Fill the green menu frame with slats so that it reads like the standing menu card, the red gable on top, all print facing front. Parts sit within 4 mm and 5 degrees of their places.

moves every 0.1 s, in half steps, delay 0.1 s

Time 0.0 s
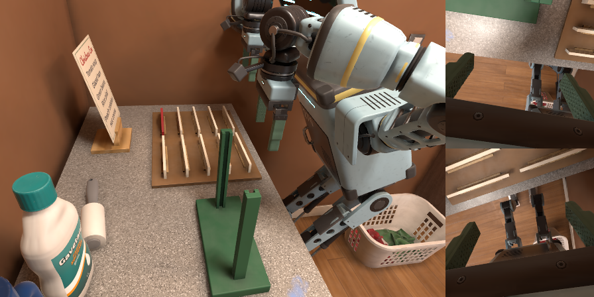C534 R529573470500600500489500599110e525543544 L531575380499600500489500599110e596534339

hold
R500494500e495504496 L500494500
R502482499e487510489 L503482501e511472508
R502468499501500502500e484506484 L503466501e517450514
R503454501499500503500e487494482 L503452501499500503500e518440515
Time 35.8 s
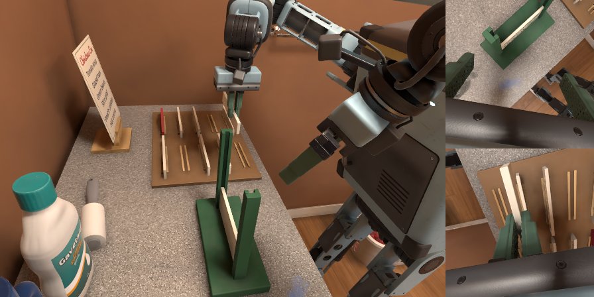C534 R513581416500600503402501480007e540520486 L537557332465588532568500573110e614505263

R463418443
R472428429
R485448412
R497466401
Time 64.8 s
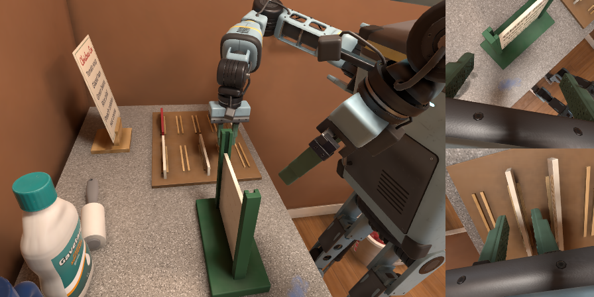C534 R513614427499600500402500480030e540534495 L537557332465588532568500573110e614506263

hold
hold
R500500500
R500502500
R500512500
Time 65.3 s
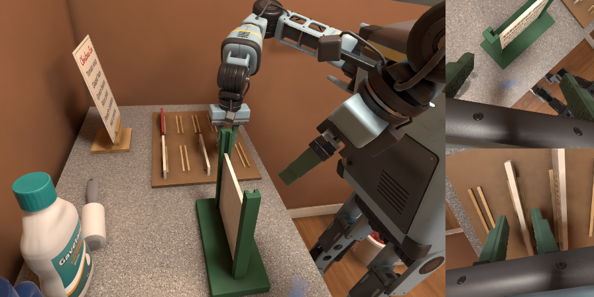C534 R513616429499600500402500480030e541535496 L537557332465588532568500573110e614506263

R500526500499500498500
R501538502
R501542502
R500538500
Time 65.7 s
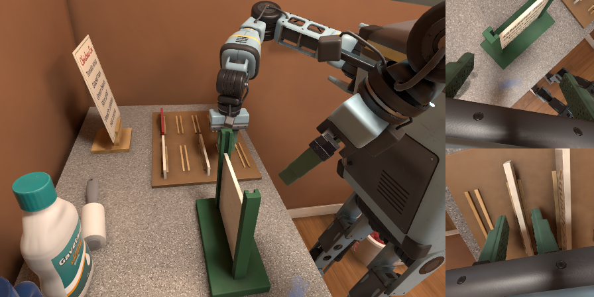C534 R513623429500600500402500480030e539539496 L537557332465588532568500573110e614506263

R500528500
R500516500
hold
hold
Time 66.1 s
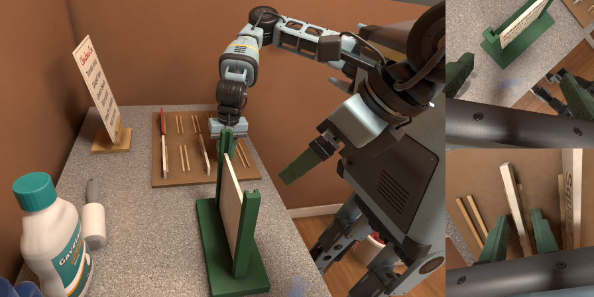C534 R513628429500600500402500480030e539541495 L537557332465588532568500573110e614506263

R500500500500500500470
hold
hold
hold
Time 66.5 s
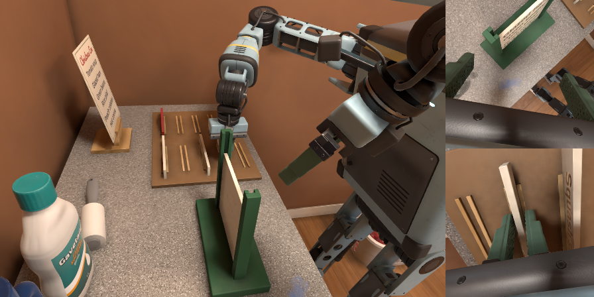C534 R513628429500600500402500480007e539541495 L537557332465588532568500573110e614506263

R500496500
R500480500
R499460498
R496432493e510462501
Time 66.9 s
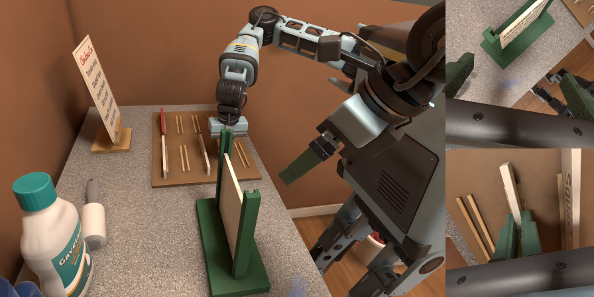C534 R513625429500600500402500480007e539539496 L537557332465588532568500573110e614506263

R495410487
R491400475503500501500
R487404468
R482402464
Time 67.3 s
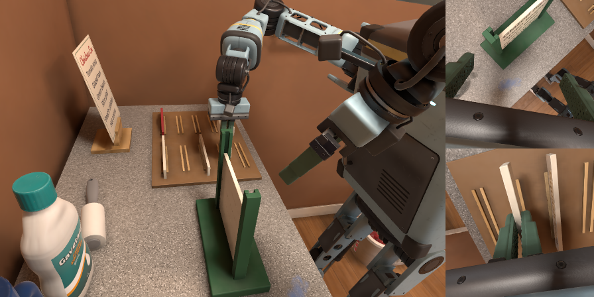C534 R512609426500600500402500480007e541531495 L537557332465588532568500573110e614505263

R481404462502500499500
R482404460e493454456
R481404458503500501500e496450452
R483404457503500501500
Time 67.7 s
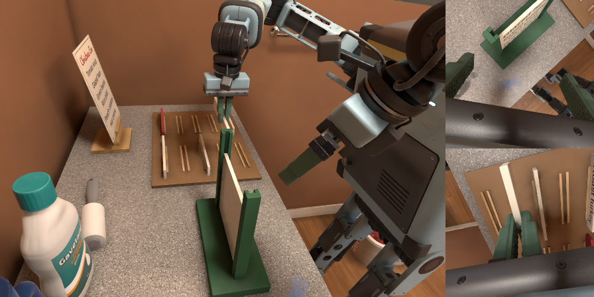C534 R509587418500600501402501480007e540522487 L537557332465588532568500573110e614505263

R483408454503500501500
R487418441503500501500
R495432425503500501500
R502452409
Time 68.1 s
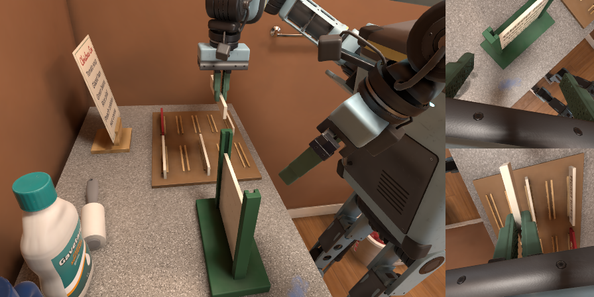C534 R506566405500600504402501480007e539511471 L537557332465588532568500573110e614506263

R510472400
R514490398
R516496397
R517500396
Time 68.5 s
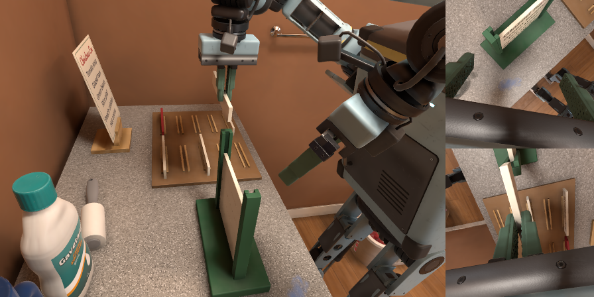C534 R509560384500600505402501480007e538509450 L537557332465588532568500573110e614506263

R518500393
R518500393
R517500396
R517506403
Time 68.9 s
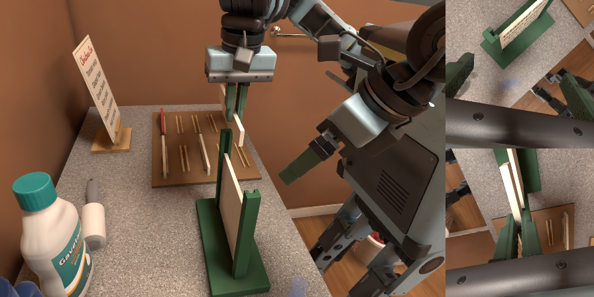C534 R514560361500600504402501480007e540512428 L537557332465588532568500573110e614506263

R514512414
R508522445
R503530477
R499522498
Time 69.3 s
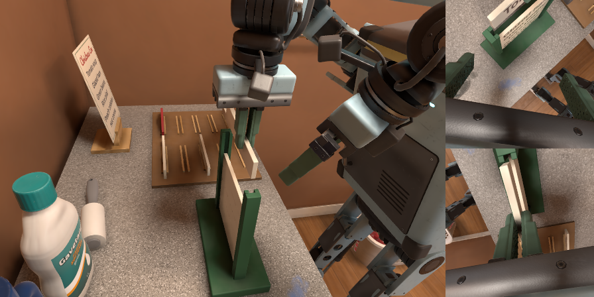C534 R517564345500600504402501480007e544516415 L537557332465588532568500573110e614506263

hold
hold
R502500499
hold
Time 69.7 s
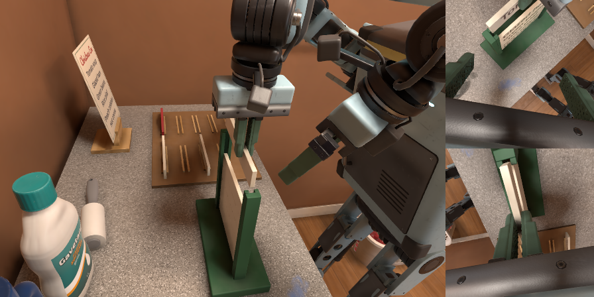C534 R517566346500600504402501480007e543517416 L537557332465588532568500573110e614506263

hold
R501508502
R501514502
R502518499
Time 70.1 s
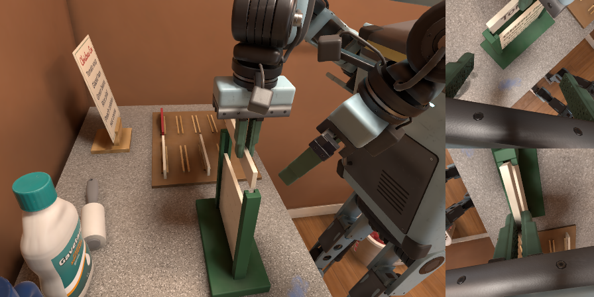C534 R517566346500600504402501480007e543517416 L537557332465588532568500573110e614506263

R502518495
R500520496
R501522497497500499500
R502532499493500499500
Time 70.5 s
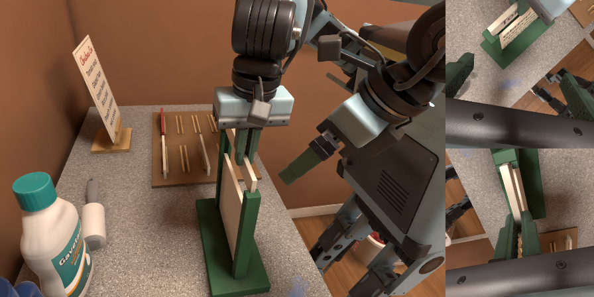C534 R517571345500600504402501480007e542519417 L537557332465588532568500573110e614506263

R501540502493500499500
R501542502495500498500
R500536500e494508506
R500528500
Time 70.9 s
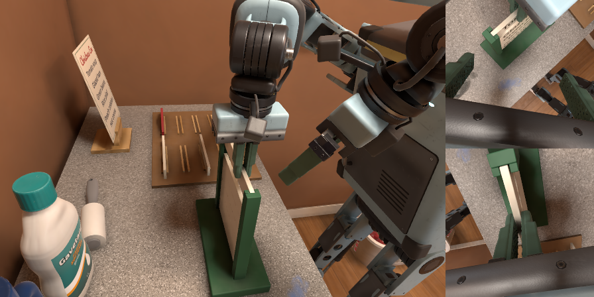C534 R517579345501600500402501480007e539521420 L537557332465588532568500573110e614506263

R502520499
R500512500
hold
hold
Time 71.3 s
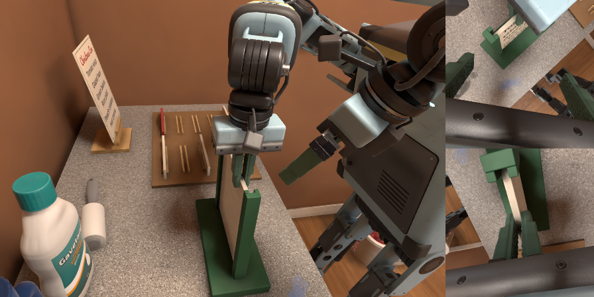C534 R517583345501600499402501480007e539522420 L537557332465588532568500573110e614506263

R501502502500500500523
hold
R500502500
hold
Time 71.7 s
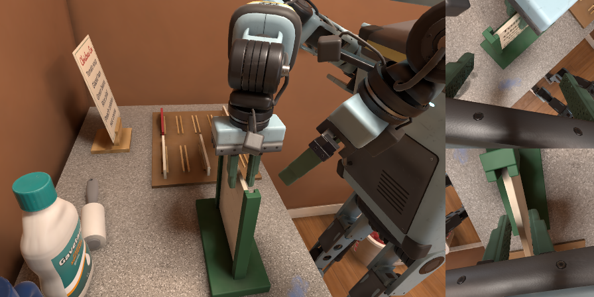C534 R517583346501600500402501480030e539522420 L537557332465588532568500573110e614506263

hold
hold
R501490502
R498472505
R496454525
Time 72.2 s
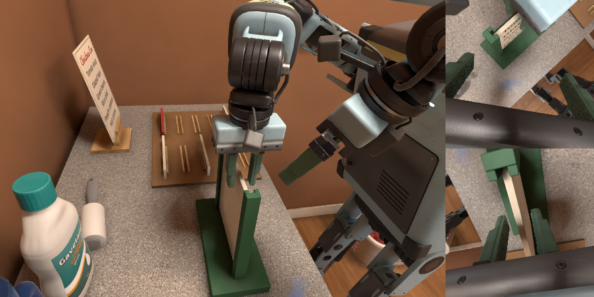C534 R517581346501600500402501480030e539522420 L537557332465588532568500573110e614506263

R489444554
R486446581
R483456597
R482470602
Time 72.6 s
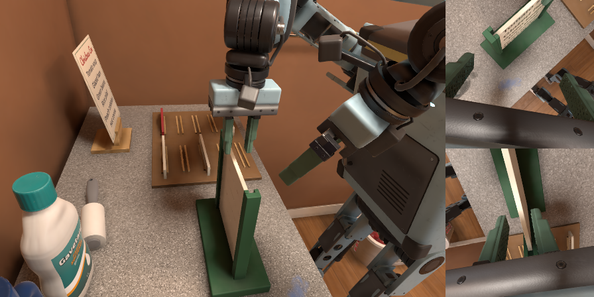C534 R514569361500600499402500480030e537513436 L537557332465588532568500573110e614506263

R483484604502500499500
R481498605
R475508603
R466518599
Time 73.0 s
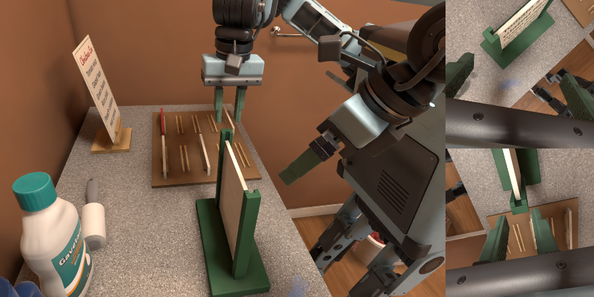C534 R509568381500600500402500480030e536512451 L537557332465588533568500573110e614506263

R459530594
R454538590
R453540588
R451540589
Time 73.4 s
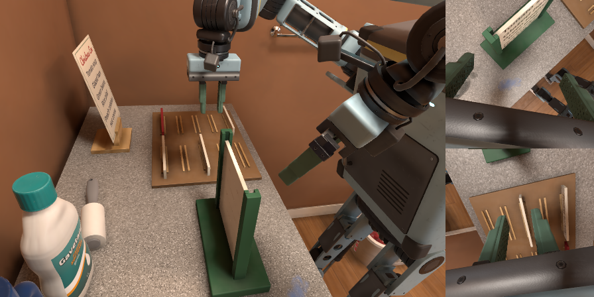C534 R498575404501600500402501480030e536518471 L537557332465588532568500573110e614506263

R450540587
R450540587
R452540586e506524540
R452540586
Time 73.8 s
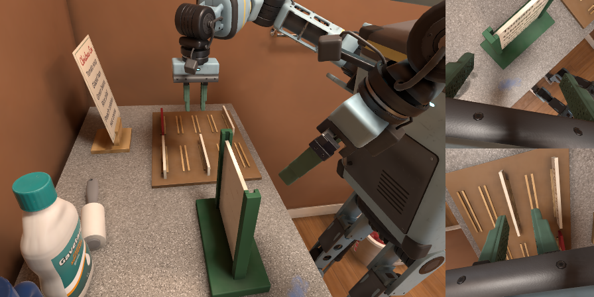C534 R488583420501600500402501480030e536523480 L537557332465588532568500573110e614506263

R452540586
R451540589
R451540589
R450540587
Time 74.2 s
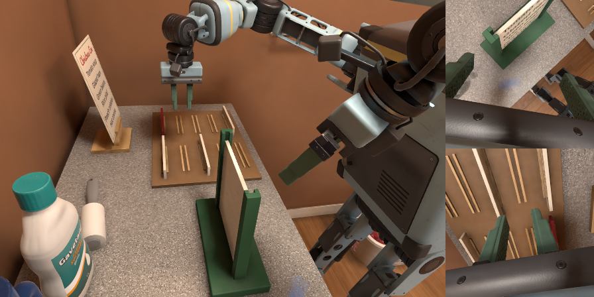C534 R477592439501600500402501480030e537529487 L537557332465588532568500573110e614506263

R450540587
R450538587
R451538589
R452538586
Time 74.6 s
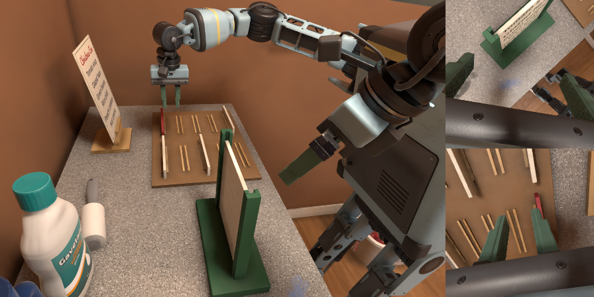C534 R466600458501600499402501480030e536537489 L537557332465588532568500573110e614506263

R453538584
R460534571503500501500
R471524551
R482512529
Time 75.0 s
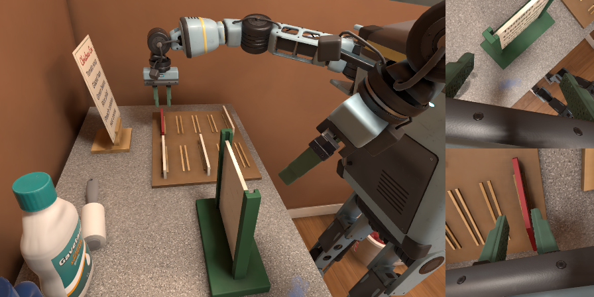C534 R456608475501600500402501481030e533545485 L537557332465588532568500573110e614506263

R492504511
hold
hold
hold
hold
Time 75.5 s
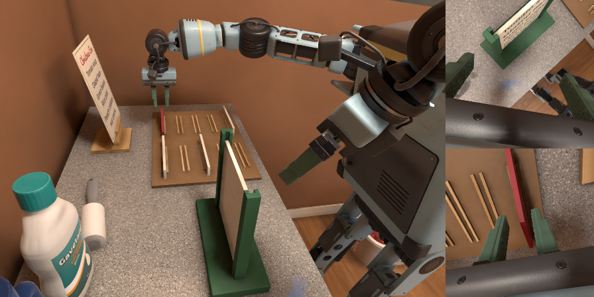C534 R455609477500600500402500480030e531548481 L537557332465588532568500573110e614506263

R500512500
R500524500
R500538500
R499542498
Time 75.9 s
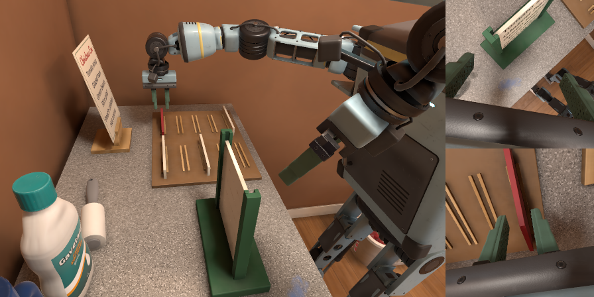C534 R455614477500600500402500481030e531550481 L537557332465588532568500573110e614506263

R500538500
R500528500
R500514500
hold
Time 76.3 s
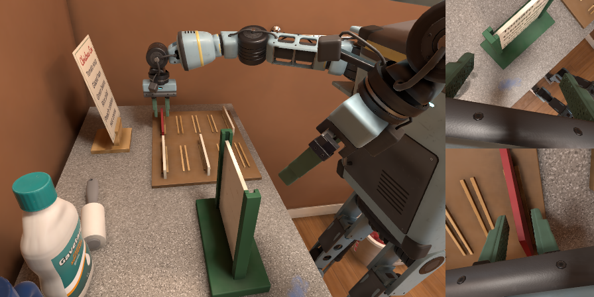C534 R454620477500600500402500481030e531553480 L537557332465588532568500573110e614506263

hold
R500500500500500500470
hold
hold
hold
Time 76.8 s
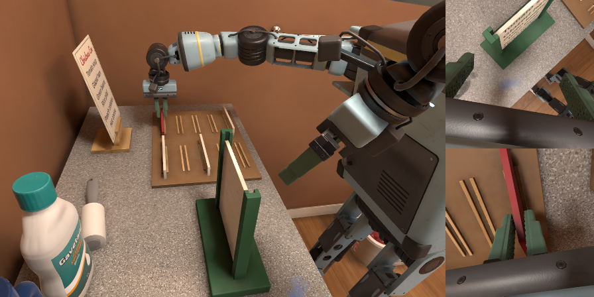C534 R454620477500600500402500481007e531553480 L537557332465588532568500573110e614506263

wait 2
R500498500
R500480500
R503458496
R513434481
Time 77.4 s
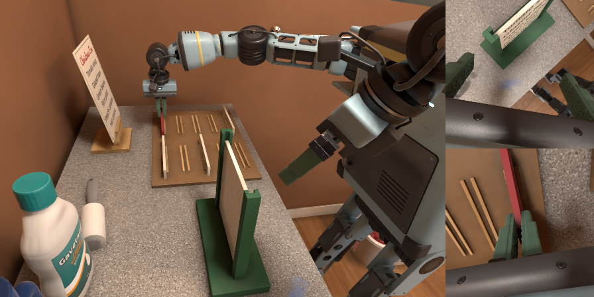C534 R454617477500600500402500481007e531551481 L537557332465588532568500573110e614506263

R525420463e522436536
R539422443e528432537
R549432431500500500500
R550438426
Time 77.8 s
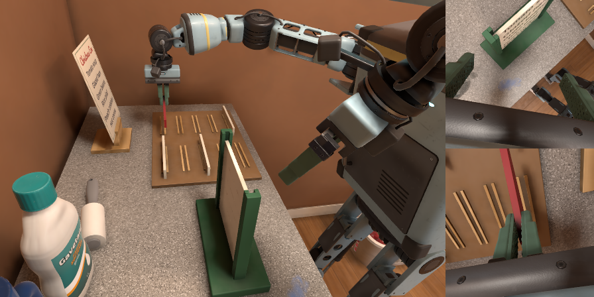C534 R461601468500600501402500480007e536537489 L537557332465588532568500573110e614505263

R551440423
R551440423502500499500
R552438425
R549438424
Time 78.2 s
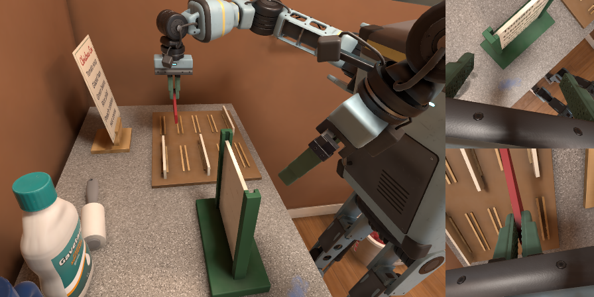C534 R471590454499600502402500480007e539531491 L537557332465588532568500573110e614506263

R549438424
R551440423
R550440426502500499500e504458475
R550438426e503456469
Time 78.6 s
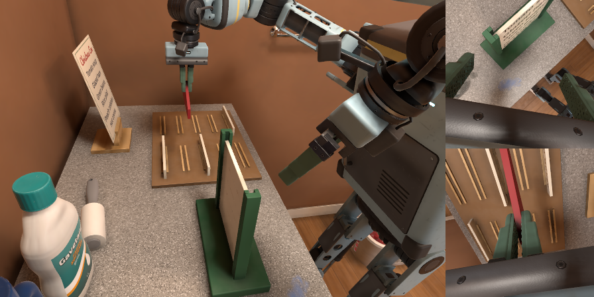C534 R485575436500600502402500480007e541521488 L537557332465588532568500573110e614506263

R551438423e504458466
R551440423
R548442422502500499500
R544452415
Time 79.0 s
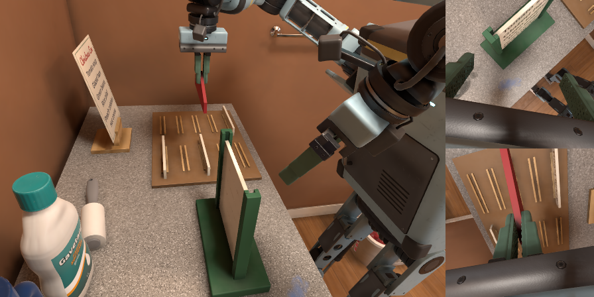C534 R496561420500600503402500480007e542512479 L537557332465588532568500573110e614505263

R540458409
R534470401
R527480398
R524490395
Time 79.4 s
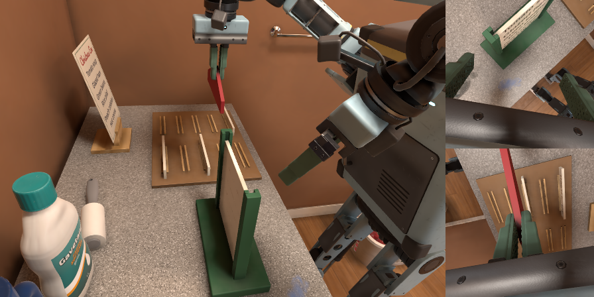C534 R505553400500600504402501480007e540507463 L537557332465588532568500573110e614505263

R519496395
R518500393
R517500392
R517500392
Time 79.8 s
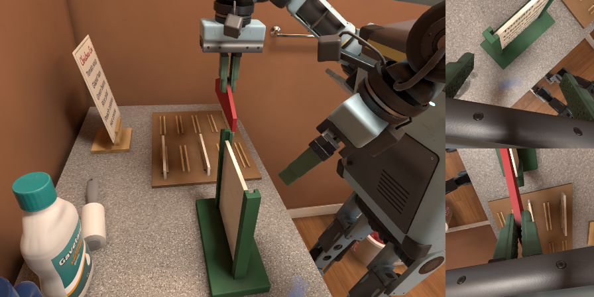C534 R510553377501600504402502480007e540507443 L537557332465588532568500573110e614505263

R518500393
R518504398499500503500
R515510409
R509524442
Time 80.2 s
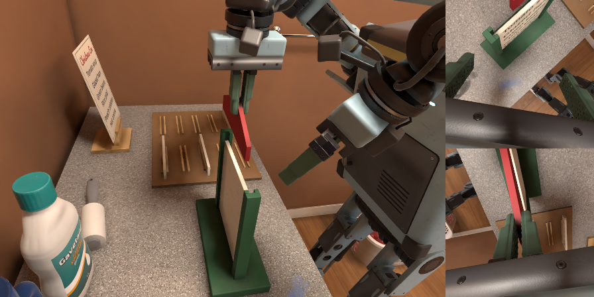C534 R515553354500600504402501480007e545510421 L537557332465588532568500573110e614505263

R503530477
R498520497
R498508501
hold
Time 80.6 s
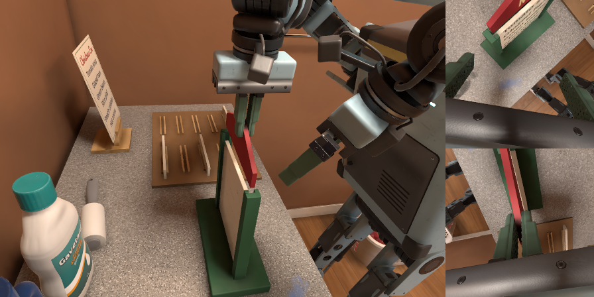C534 R516558349500600504402501480007e544512418 L537557332465588532568500573110e614505263

R502500499
hold
R503500501
R505502502503498501500
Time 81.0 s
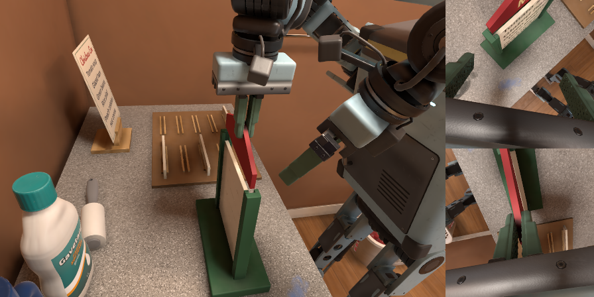C534 R516558349500600504402501480007e544512418 L537557332465588532568500573110e614505263

R504506503
R502510499
R500512496
R502516495
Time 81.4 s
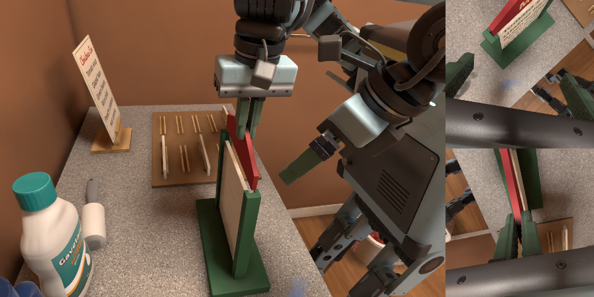C534 R517560349499600505402501480007e544513418 L537557332465588532568500573110e614505263

R503518496497500499500
R503522498
R502524499495500498500
R503524501494500497500e492500523
